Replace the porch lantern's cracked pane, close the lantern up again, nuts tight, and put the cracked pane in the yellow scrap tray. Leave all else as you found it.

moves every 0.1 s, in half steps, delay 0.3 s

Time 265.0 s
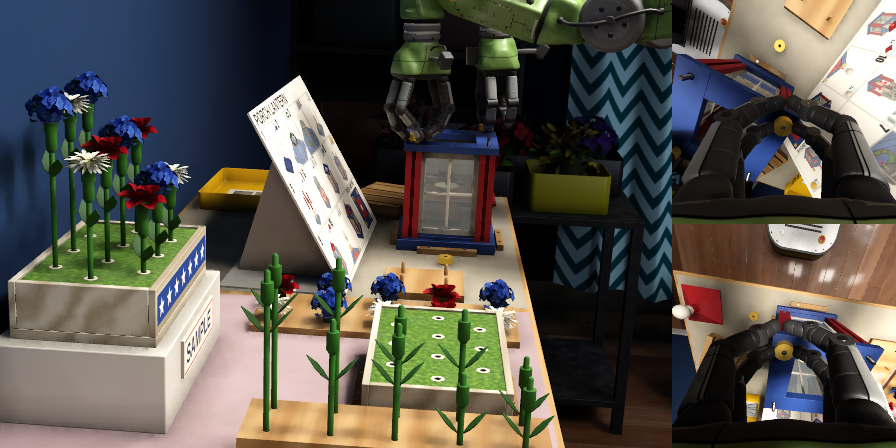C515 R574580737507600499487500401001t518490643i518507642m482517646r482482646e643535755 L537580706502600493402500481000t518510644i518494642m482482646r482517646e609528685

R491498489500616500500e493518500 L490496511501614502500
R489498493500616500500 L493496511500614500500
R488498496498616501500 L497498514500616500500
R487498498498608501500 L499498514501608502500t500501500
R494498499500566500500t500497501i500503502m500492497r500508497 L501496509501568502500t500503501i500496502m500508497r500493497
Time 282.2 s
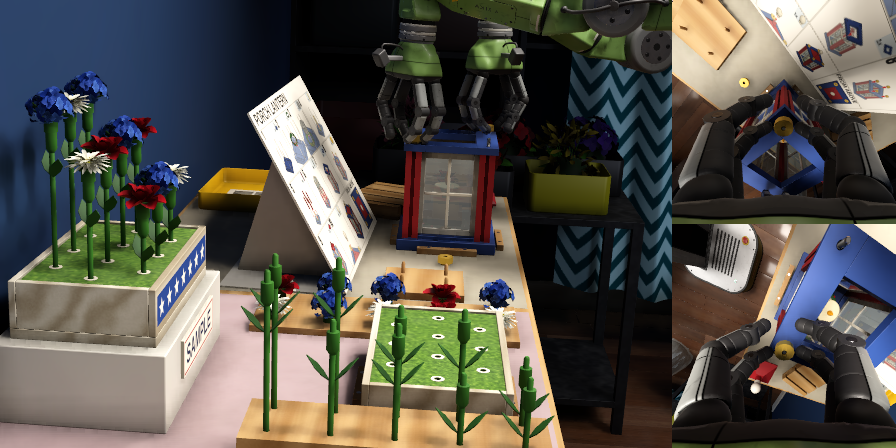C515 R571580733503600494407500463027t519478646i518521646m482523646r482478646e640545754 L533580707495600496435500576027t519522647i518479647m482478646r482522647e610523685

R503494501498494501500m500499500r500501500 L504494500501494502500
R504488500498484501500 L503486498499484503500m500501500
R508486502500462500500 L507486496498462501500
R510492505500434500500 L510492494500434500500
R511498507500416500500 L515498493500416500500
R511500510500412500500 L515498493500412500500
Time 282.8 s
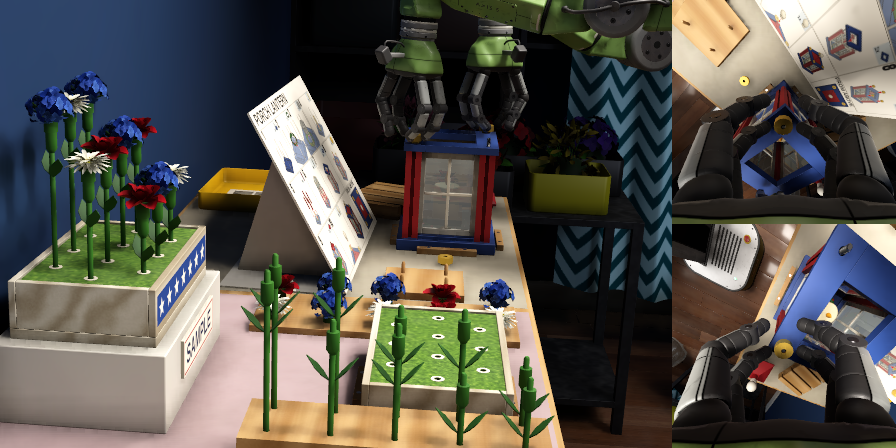C515 R571579733503600493411500455029t519477646i518522646m482523647r482477647e640544754 L533578707494600495429500570029t519523647i518477647m482477646r482523647e610523685

R509498511500410500500 L515498498500410500500
R507498512502410499500 L513498499500410500500
R505498511502410499500 L514498501500410500500
R503498512500410500500 L515498502500410500500
R501502513500416500500 L514504503500416500500
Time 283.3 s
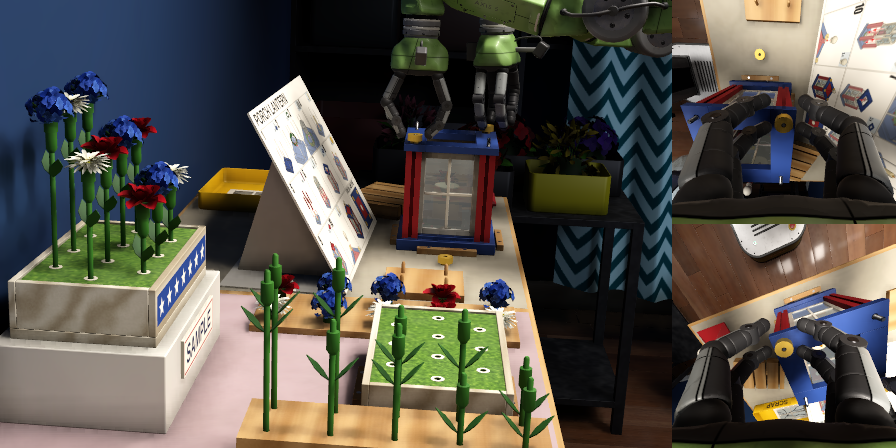C515 R574578736507600497469500405029t519477646i518522646m482523647r482477647e642538754 L536578705500600492400499499029t519523647i518477647m482477646r482523647e610525685

R500510512500424500500 L513510506500426500500
R500512507500446500500t500504500i500496500m500495500r500505500 L509510504500446500500t500494500i500505500m500505500r500495500
R501506502500474500500 L504506502500474500500
Rt500504500m500495500r500505500 Lt500494500i500505500r500495500
Rt500504501i500496501m500495500r500505500 Lt500496500i500505500r500495500
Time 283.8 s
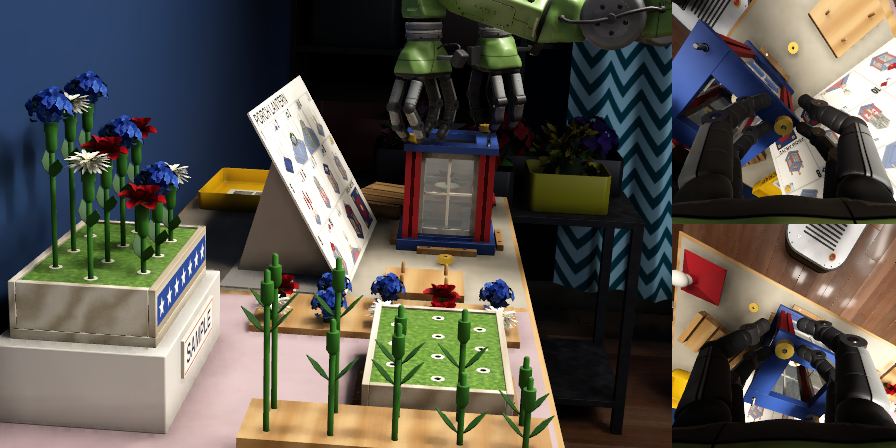C515 R574580739507600503543500410028t519478646i518522646m482523647r482477647e643533755 L540580707505600494428499431029t519523647i518477647m482477646r482523647e609528685

Rt500501500i500499500m500499499r500501499 Lt500497499i500504499m500504499r500496499
Rt500502499i500496499m500494498r500506498 Lt500494497i500509496m500510496r500490496
Rt500506497i500491496m500488495r500512495 Lt500491496i500513494m500516494r500485494
Rt500510496i500486494m500483493r500518493 L504498500i500512495m500517494r500484494
L501496497500526500500i500507497m500516494r500485494
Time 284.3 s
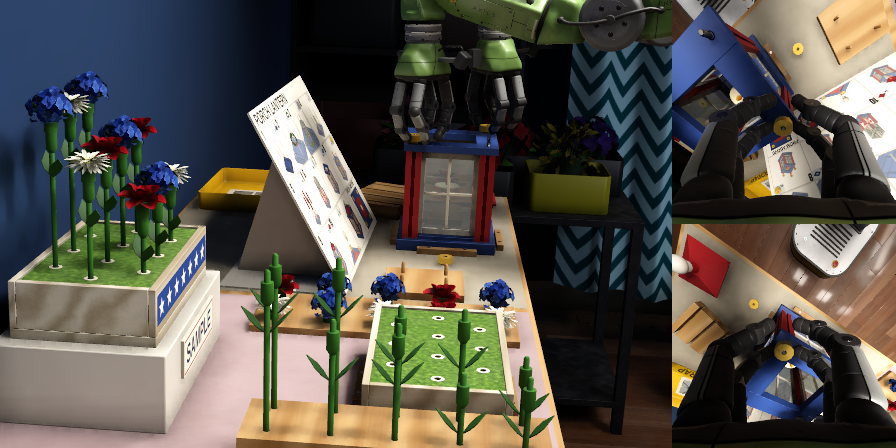C515 R573580739507600503549500413018t519483647i518517646m482518647r482481647e643533755 L539580707505600494433499426013t519515646i518485646m482481647r482518647e609529686

L496496493500572500500t500498499
Rt500501500i500498500m500484494 L490498492500606500500t500507503i500490505m500503501r500497500
Rt500498501i500502502m500488496r500512496 L489498493500616500500m500503501r500497501
R502498496501528502500t500493503i500510504m500496499r500504499 L491496494500590500500m500504501
R505498490501574502500t500497501i500504502m500490497r500510497 L495498496501544502500m500506499r500496500
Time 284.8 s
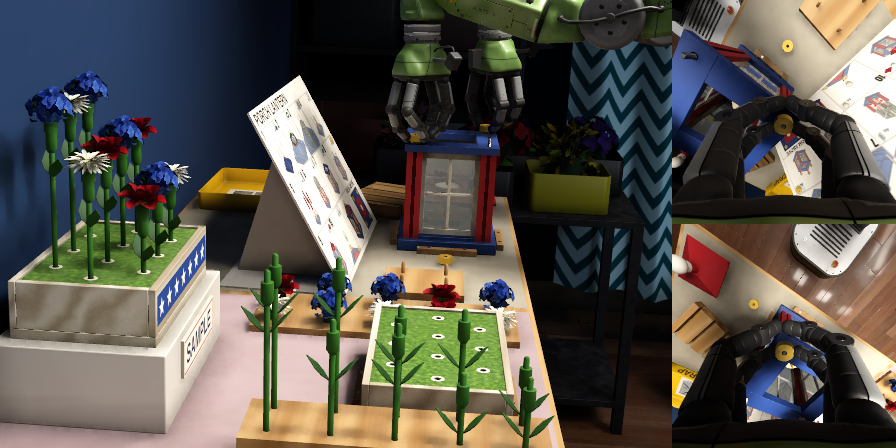C515 R573580739507600503549500413000t519492643i518505641m482517646r482483646e643533755 L538580706504600493411500453000t518508643i518495642m482483646r482517646e609528686

R505498485500604500500t500503498i500496497m500483493r500516493 L501500497501512502500r500495499
R504500483500614500500i500492496r500517493 Lm500507498
R502498487500590500500t500503498i500495497m500485494r500515494 Lt500506500i500494500m500502498r500501498
R500498493500546500500t500495502i500506503m500493498r500506498 Lt500508500i500492500m500498498r500504498
Rt500488503i500515505m500502500r500497500e509458504 Lm500497498r500505498
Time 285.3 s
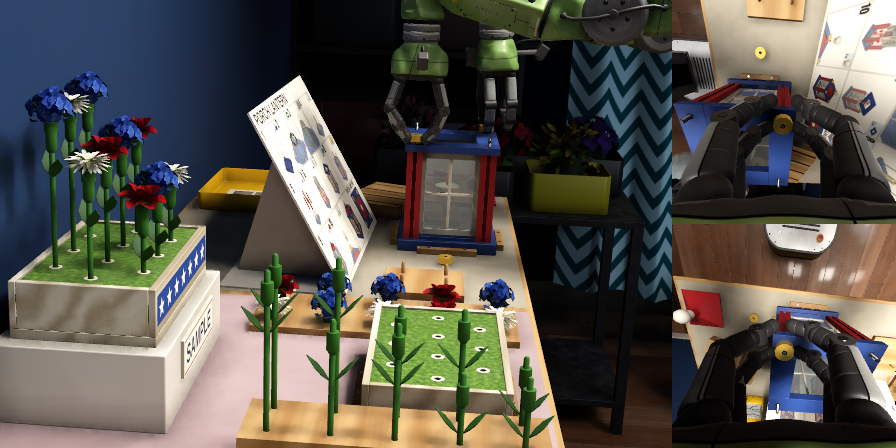C515 R574580737507600500494500400001t519490644i518508643m482517646r482483646e642536754 L536580706499600493400500505013t519515646i518485647m482482648r482517648e610527685

Rt500487504i500517505m500505501r500494501 Lm500497498r500505499
Rt500491502m500505500r500494501 Lm500498499r500503500
Rm500504500 Lr500502501
Rm500502500r500498500 Lm500499501
hold
